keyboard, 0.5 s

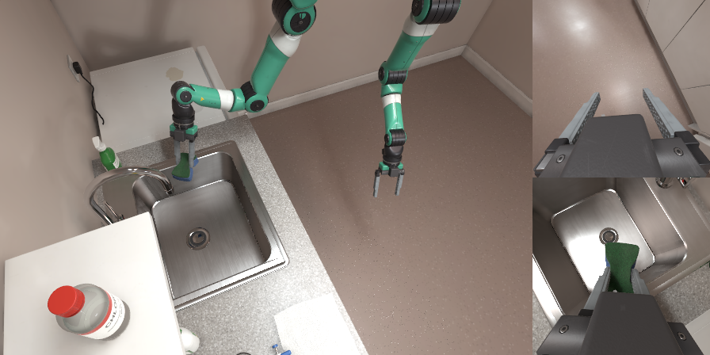R -277 921 638, -10 89 -45, -98 0 21, 36. L 496 1158 651, 4 88 -48, -100 0 -9, 80. Base. Camera 1909, 0 85 53, 100 0 0

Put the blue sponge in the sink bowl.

R> x3 B 58 21 4.0
